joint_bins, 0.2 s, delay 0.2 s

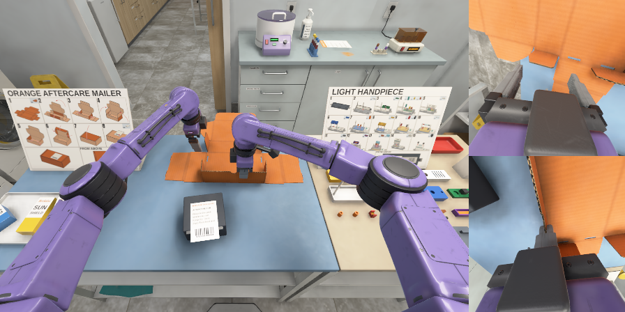R joints 82 17 90 76 -64 -103 3, 547 -31 57, 1 0 -100, 100 -2 1, 3. L joints 76 13 112 44 -88 -94 -36, 709 139 76, 24 -7 -97, -97 2 -25, 94. Torso joints 775. Base. Head 0 49. Camera 124 0 629, 66 0 -75, 0 -100 0

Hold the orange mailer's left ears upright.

128 128 128 128 128 128 128 0 128 128 127 127 128 129 127 255 128 128 128 128 128 128
